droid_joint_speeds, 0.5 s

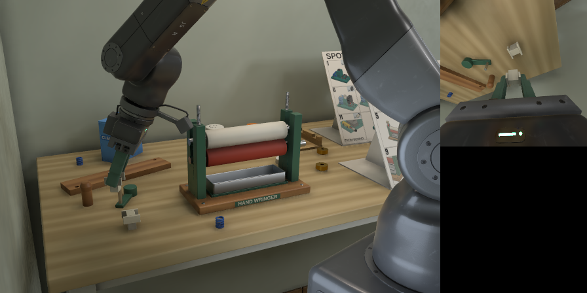R joints -29 40 93 17 28 -34, 545 230 924, 24 29 -93, -76 65 0, 29. Torso joints 482. Base. Camera -160 549 1230, 74 -60 -32, -63 -78 0

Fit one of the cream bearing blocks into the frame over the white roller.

[0.25, -0.27, -0.01, -0.68, 0.22, 1.45, 1.00, 0.000, 0.000, 0.000, 0.000]
